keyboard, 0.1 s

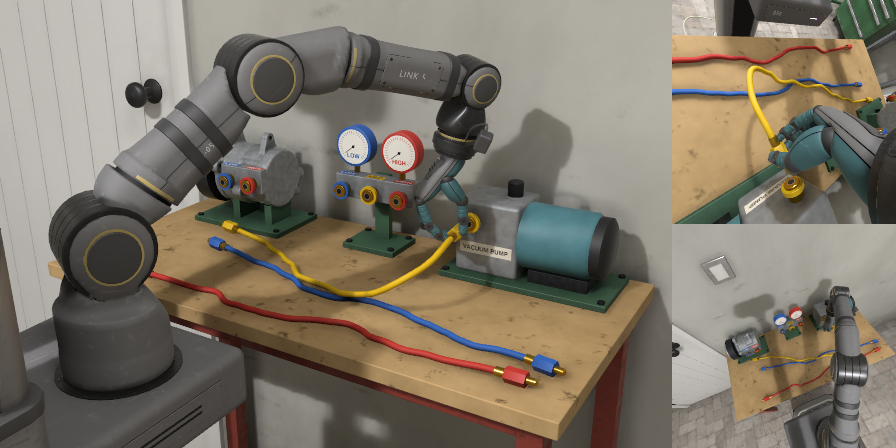R 161 413 1076, 42 91 -5, -89 42 15, 12, tips 13 28 104, 18 53 105, 3 52 104. Base. Camera 513, -1 35 94, 100 2 0

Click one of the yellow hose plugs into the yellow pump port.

> x12
